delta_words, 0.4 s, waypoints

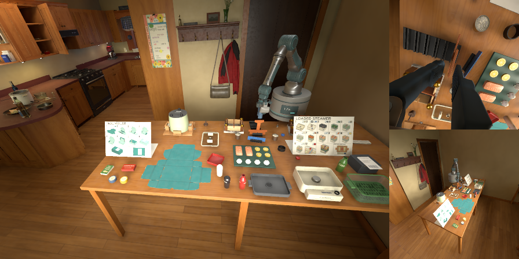R 527 751 1299, -1 100 1, -13 1 -99, 22. Base. Camera 1730, -4 55 84, 100 7 0

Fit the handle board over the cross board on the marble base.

R right 3 down 38 near 1 cw 1 B500500500
